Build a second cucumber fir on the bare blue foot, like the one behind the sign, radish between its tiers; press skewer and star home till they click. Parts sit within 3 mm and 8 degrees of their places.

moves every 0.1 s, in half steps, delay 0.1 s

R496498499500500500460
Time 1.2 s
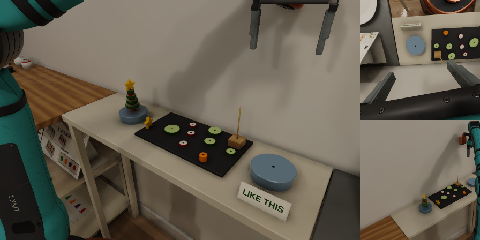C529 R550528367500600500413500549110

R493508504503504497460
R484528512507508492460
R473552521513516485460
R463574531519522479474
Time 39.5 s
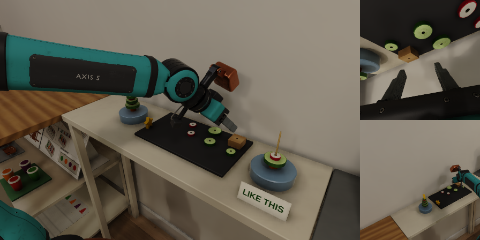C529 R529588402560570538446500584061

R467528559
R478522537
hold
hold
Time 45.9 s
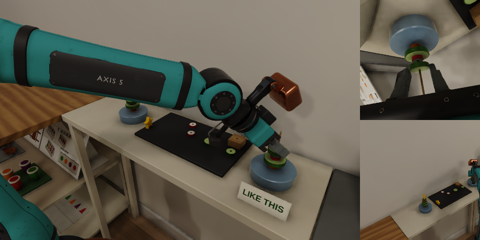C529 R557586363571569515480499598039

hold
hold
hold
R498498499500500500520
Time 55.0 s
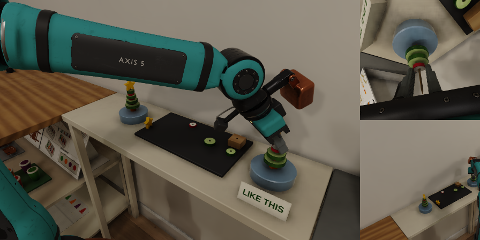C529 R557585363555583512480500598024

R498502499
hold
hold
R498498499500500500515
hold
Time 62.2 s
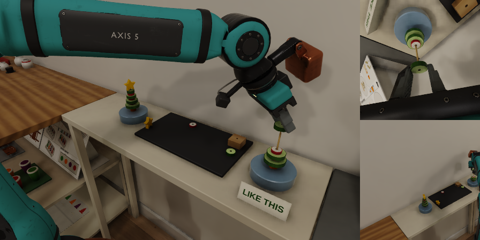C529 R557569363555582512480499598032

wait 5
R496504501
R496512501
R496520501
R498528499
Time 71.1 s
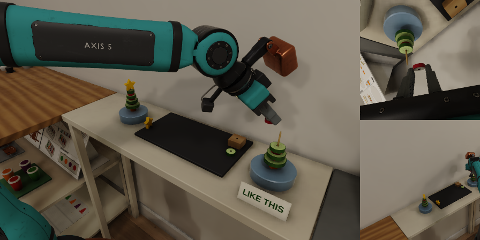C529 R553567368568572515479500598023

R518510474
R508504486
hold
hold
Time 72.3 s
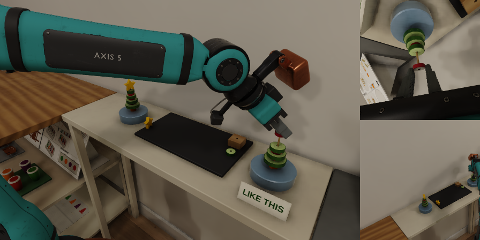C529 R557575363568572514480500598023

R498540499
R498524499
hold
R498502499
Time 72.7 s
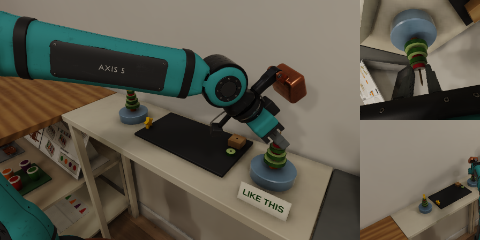C529 R557580363568572514480500598023

hold
hold
R498498499500500500516
hold
hold
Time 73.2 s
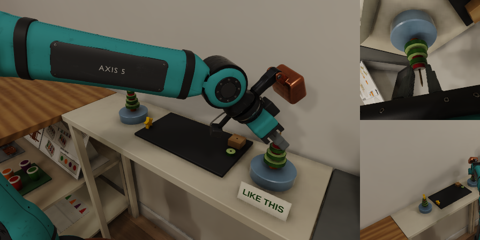C529 R557580363568572514481500598040

hold
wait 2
R476490495500498500500
R453484496499496502505
R426488511498492506500
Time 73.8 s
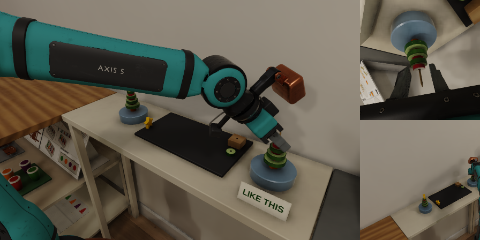C529 R554580363568572514480500598044

R413502532496486511500
R416526562495478515500
R425544580494474519500
R437556583494476519500
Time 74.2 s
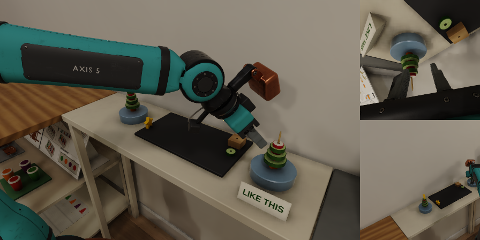C529 R541582371561577519470501595044

R446556575495480515500
R453550559499486510500
R462542543
R474528523
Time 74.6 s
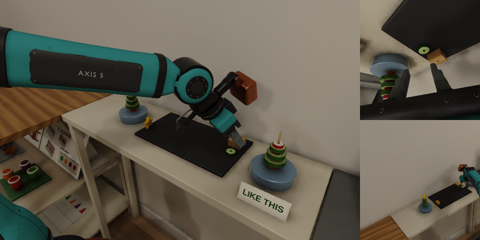C529 R533591382554581522462500592044

hold
hold
R498500501
hold
hold
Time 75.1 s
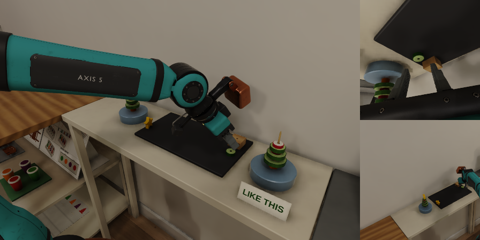C529 R532593383553582523461500592044

R506512502
R511524504
R513534504
R511536504
R508532502
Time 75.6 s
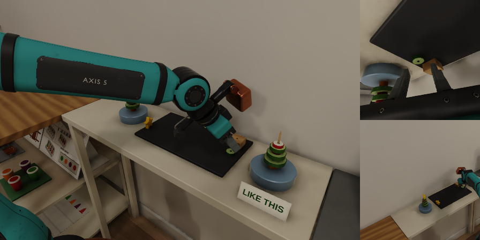C529 R533597384553582523461500592044

R504528501
R502518501
hold
hold
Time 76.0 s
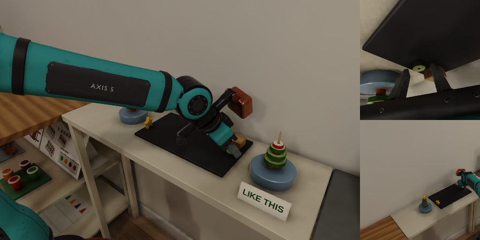C529 R534602384553582523461500592044

R498498499500500500460
R498498499500500500460
R498498499500500500464
hold
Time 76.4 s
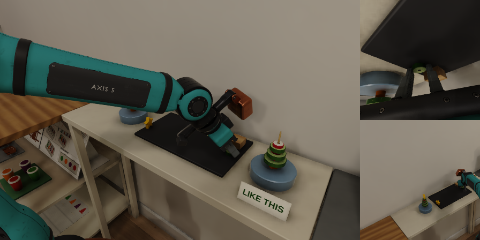C529 R534602385553582523461500592026

hold
hold
R499472496
R500442492500502500500
R510414482500506500500
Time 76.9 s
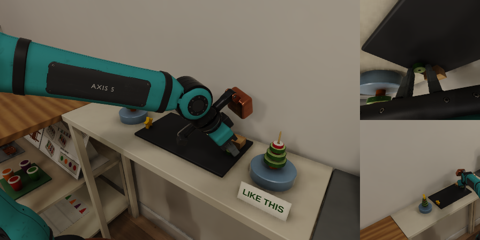C529 R534599384553582523461500592025

R526400470500510500500
R546396451500514500500
R563396438500518500500
R573400430498520499500
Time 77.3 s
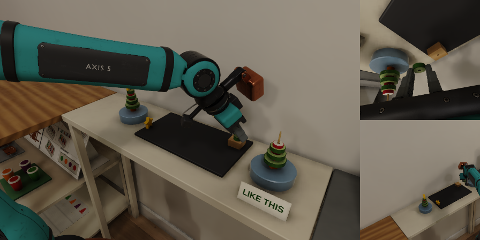C529 R540582378554582519468499595025

R573406430498520499500
R567424437498518499500
R556444446501516498500
R544470457
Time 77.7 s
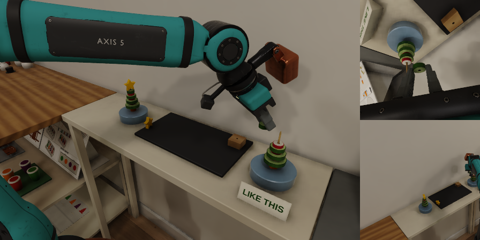C529 R552569367556582513478499597025

R536490465
R522500475498502499500
hold
hold
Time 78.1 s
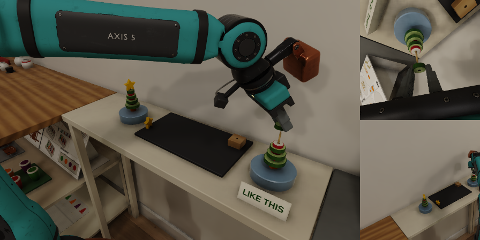C529 R557568363556582512480500598025

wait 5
R496498501
hold
hold
R498496499
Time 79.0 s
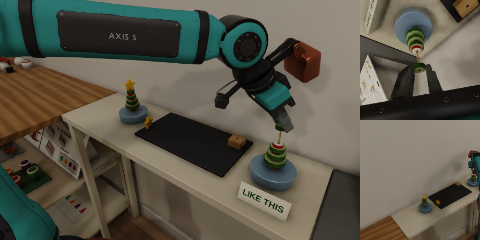C529 R557569363556582511480500598025

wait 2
R499504498
R499510498
R499516498
R498520499
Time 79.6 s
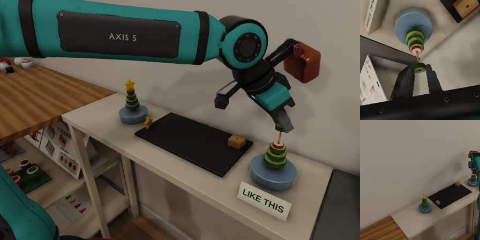C529 R557570363556582511480500598025

R498530499
R498538499
R498538499
R496532499
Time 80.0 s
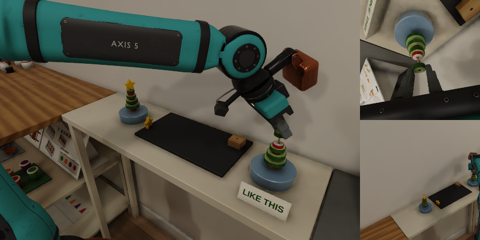C529 R557575363556582511480500598025

R496520499
hold
hold
hold
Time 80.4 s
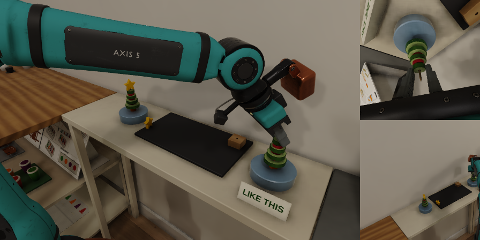C529 R557579363556582511480500598025

hold
R498498499500500500517
hold
hold
hold
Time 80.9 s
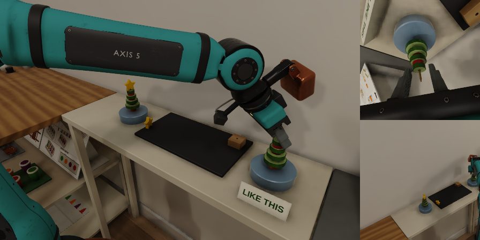C529 R557579363556582511480500598042

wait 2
R475488494
R447478494500498500490
R417474504500492500500
R400478520500484500500
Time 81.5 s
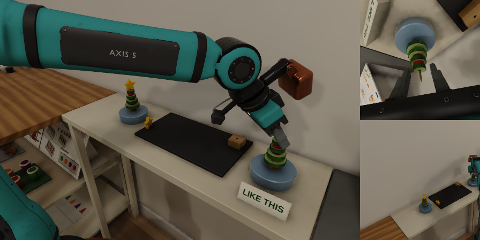C529 R552577363556582512479500598033

R390492544500476500500
R386502564500468500500
R387510576499464502500
R385514582499462502500
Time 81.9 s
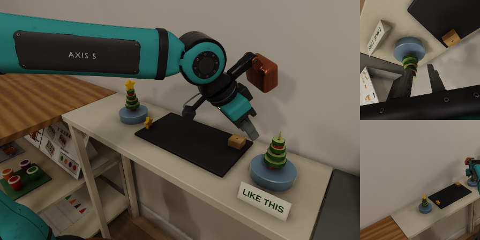C529 R534576370554582519466501594032

R384516586501460502500
R381516587501460502500
R381516587501460502500
R382516585501460502500
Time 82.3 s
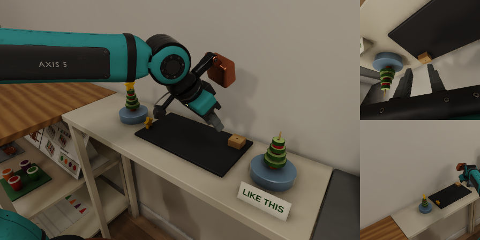C529 R518578382549582528449501586032

R382516585501460504500
R382516585501460504500
R381516587499460504500
R382516585499460502500
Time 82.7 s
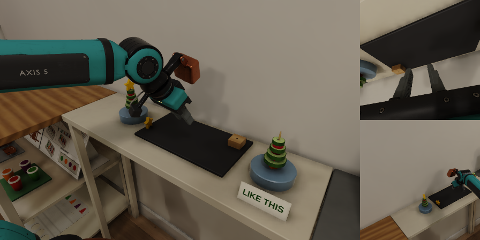C529 R496581399540583539429501571032

R390514579501458502500
R399516572501458502500
R410518562501468502500
R420524555501478502500
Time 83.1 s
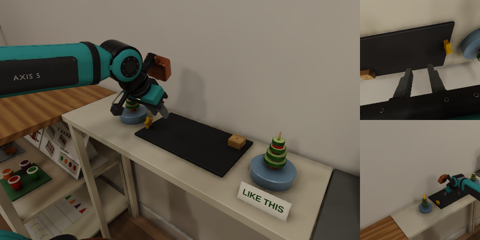C529 R481584410531584545417501555032

R434528547
R447530538501494502500
R463524524
hold
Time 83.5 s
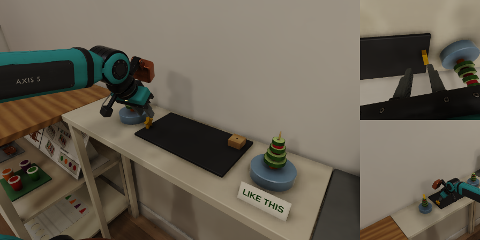C529 R468589419526584548412500547032

hold
hold
hold
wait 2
R502498501
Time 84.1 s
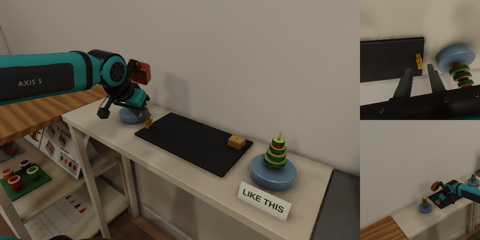C529 R467590420525584548412500547032

hold
hold
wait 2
R505516510
R511530520
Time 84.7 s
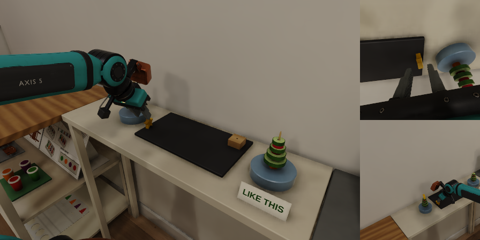C529 R467590420525584548412500547032

R515542527
R513540525
R513538521
R509532517
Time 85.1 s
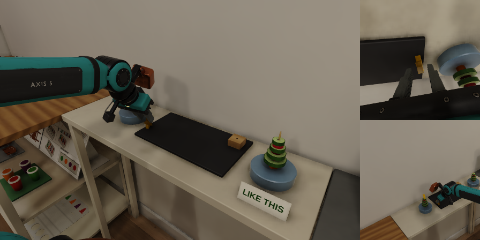C529 R469597424525584548412500547032

R507522512
hold
hold
R498500499500500500468
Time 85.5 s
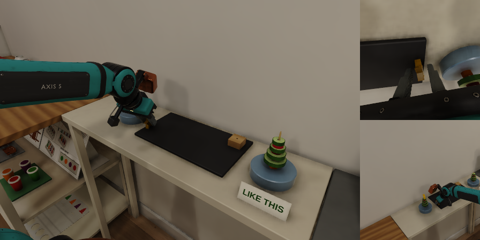C529 R470600426525584548412500547032

hold
hold
R501498498
hold
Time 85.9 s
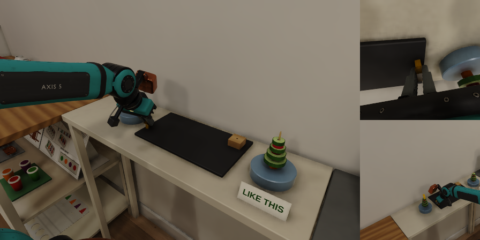C529 R470600426525584548412500547011

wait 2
R501470496
R505444489500502500500
R522426477500508500500
R540426464500514500500
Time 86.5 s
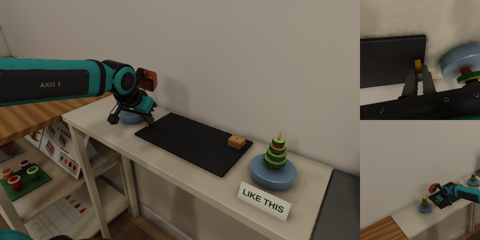C529 R471595425526584548412500547011

R571438446500522500500
R594450431500530500500
R612460419499534498500
R620464415499538498500
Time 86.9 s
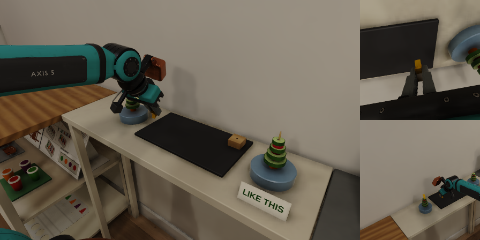C529 R482585416531584545419499558011

R622464414499538498500
R625464413498538499500
R623464412498536499500
R624464410498536499500
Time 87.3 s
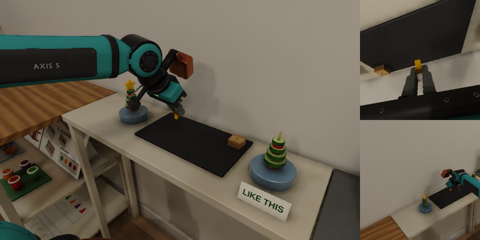C529 R502579403539584538432498574011

R624464410499536498500
R624464410499538498500
R624464410499538498500
R621466411498538499500
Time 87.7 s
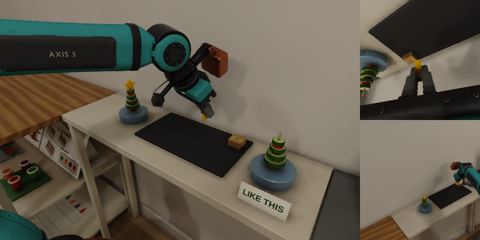C529 R522574388546584529448498586011

R622466410498536499500
R619466413496536499500
R601470424497536497500
R579478438499534498500
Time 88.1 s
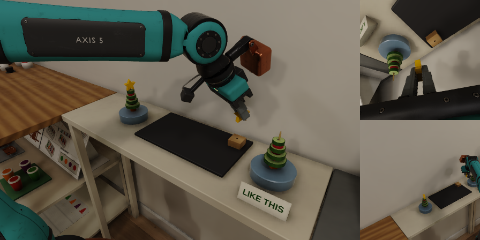C529 R542568374551584519467499594011

R561486452499524498500
R552494459
R546504466498506499500
R540510470
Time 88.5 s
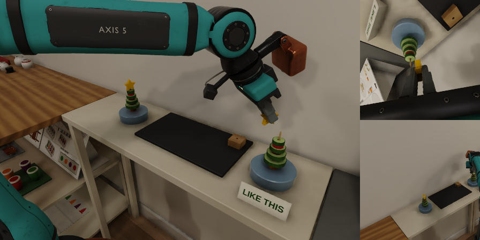C529 R552566366553584512479499598011

R525510480
R512506489
hold
R499498498
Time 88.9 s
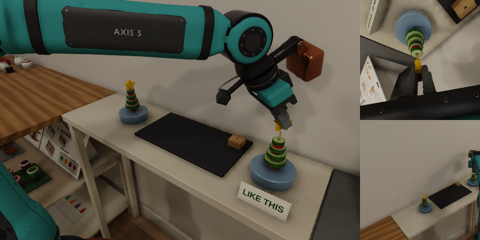C529 R557568363553584511480500598011

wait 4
R496496499
hold
hold
R496500499
R496504499
R496508499
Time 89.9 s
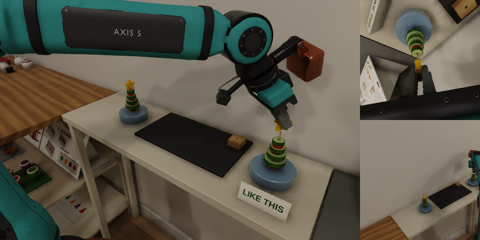C529 R557568363553584511480500598011

R496510499
R496510499
R498510499
R498510499
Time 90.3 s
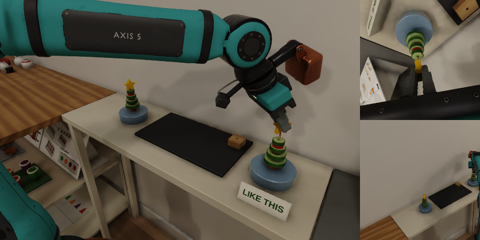C529 R556570363553584511480500598011

R498510499
R498510499
R496510499
R496512499
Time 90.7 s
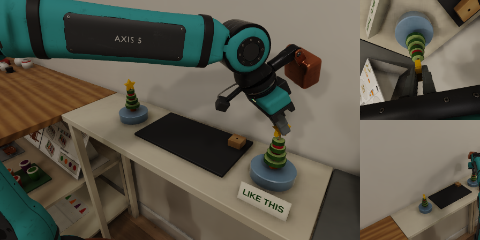C529 R557572363553584511480500598011

R498512499
R498510499
hold
hold
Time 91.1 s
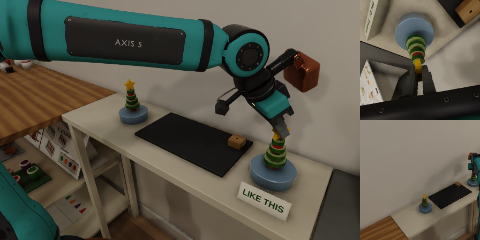C529 R556574363554584511480500598011

hold
R498498499500500500500
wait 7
R498498499500500500524
hold
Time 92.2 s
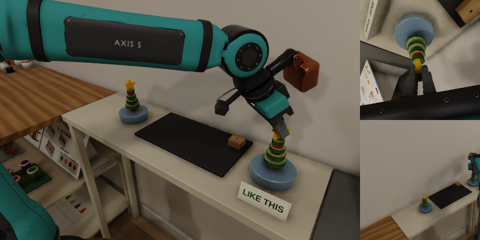C529 R556574363554583511480500598011

hold
hold
hold
hold
R477484493502500501500
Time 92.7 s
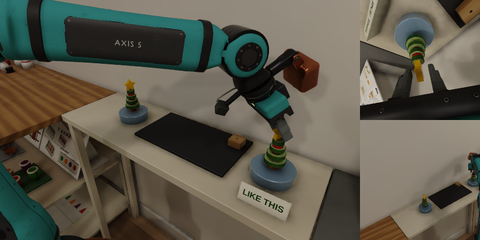C529 R556574363554584511480500598035

R454466488
R426442484
R410428481
R415432483
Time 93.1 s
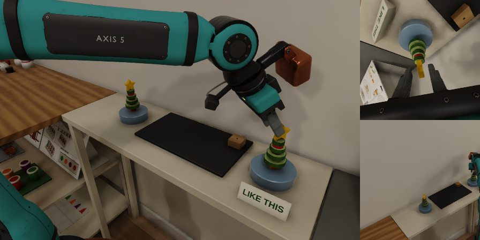C529 R547567361554584511480499598035

R429444485
R457466489499500502500
R479482494
hold
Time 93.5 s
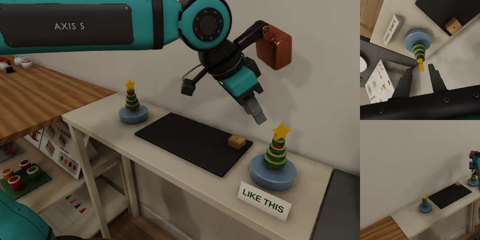C529 R538560359553584511480500598035

hold
hold
hold
hold
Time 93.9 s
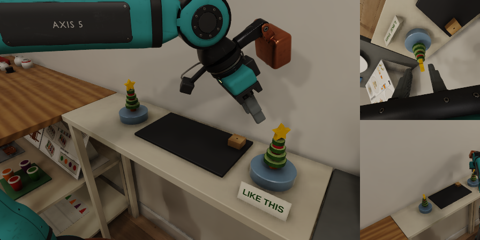C529 R538559359553584511480500598035

hold
hold
hold
hold
